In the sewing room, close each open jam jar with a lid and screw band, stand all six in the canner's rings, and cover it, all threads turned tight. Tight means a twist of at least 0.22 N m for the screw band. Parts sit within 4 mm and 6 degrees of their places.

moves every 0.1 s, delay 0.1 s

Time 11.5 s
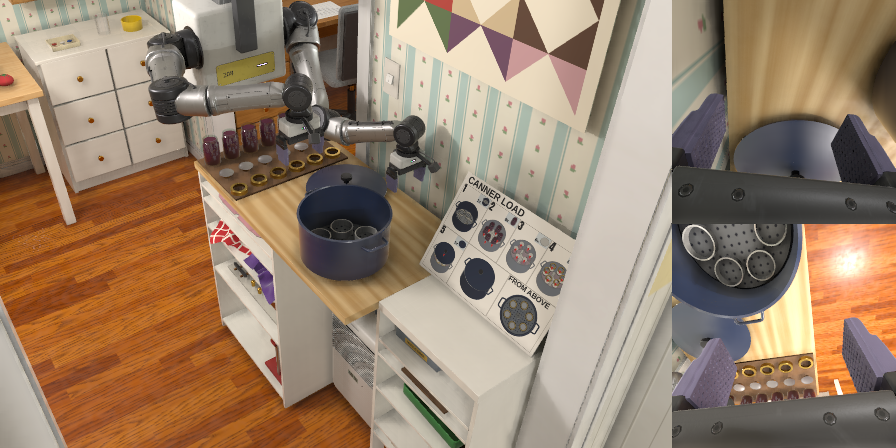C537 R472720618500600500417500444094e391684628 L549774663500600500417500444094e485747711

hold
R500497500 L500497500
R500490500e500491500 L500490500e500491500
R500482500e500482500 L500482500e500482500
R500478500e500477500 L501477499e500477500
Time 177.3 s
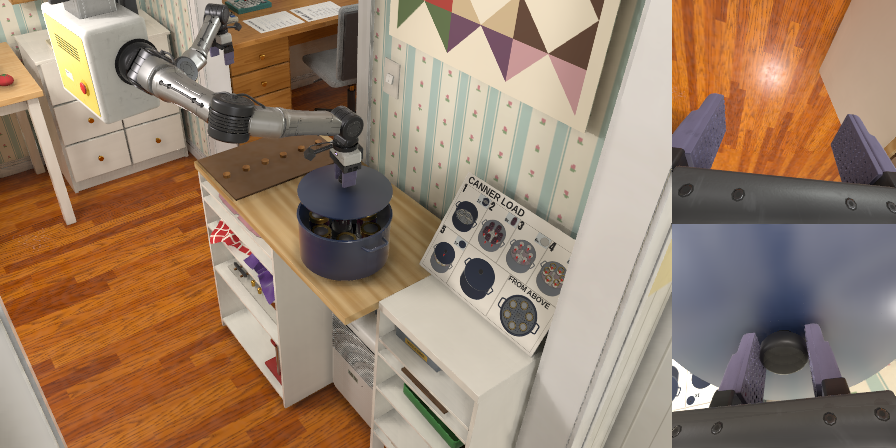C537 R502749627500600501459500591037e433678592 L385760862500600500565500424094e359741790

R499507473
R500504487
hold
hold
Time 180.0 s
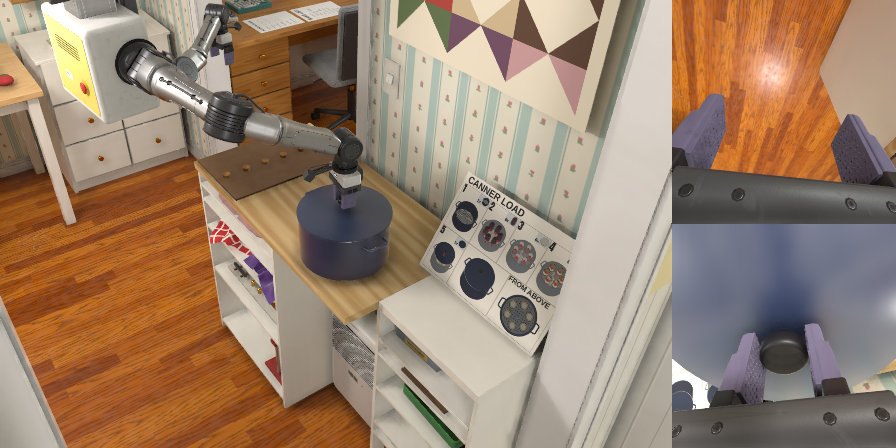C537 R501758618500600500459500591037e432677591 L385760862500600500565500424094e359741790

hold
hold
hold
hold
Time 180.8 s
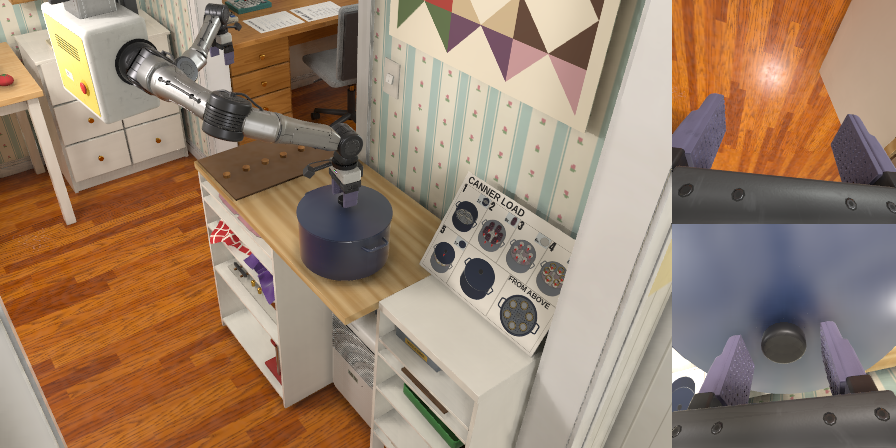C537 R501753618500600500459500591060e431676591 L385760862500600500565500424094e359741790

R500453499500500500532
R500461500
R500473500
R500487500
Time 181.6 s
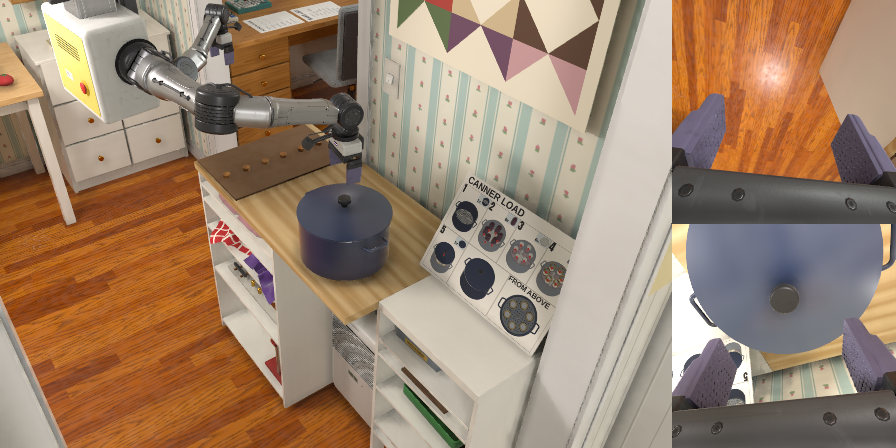C537 R501733618500600500459500591094e427670588 L385760862500600500565500424094e359741790

hold
hold
hold
hold
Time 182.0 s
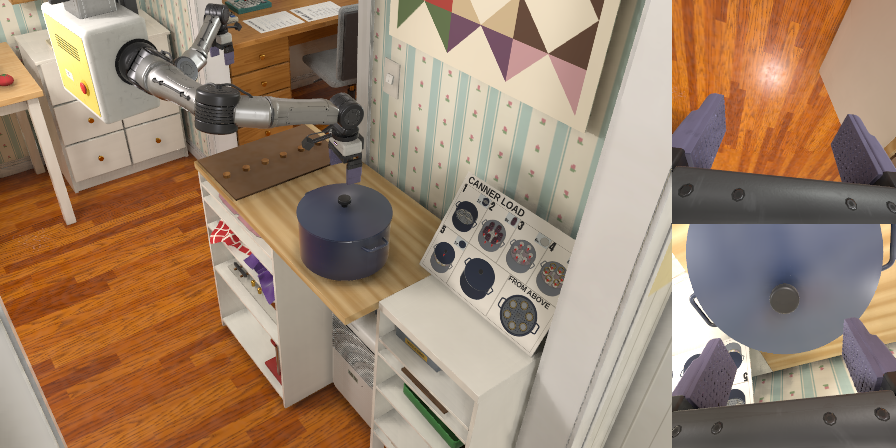C537 R501733618500600500459500591094e427670588 L385760862500600500565500424094e359741790

done
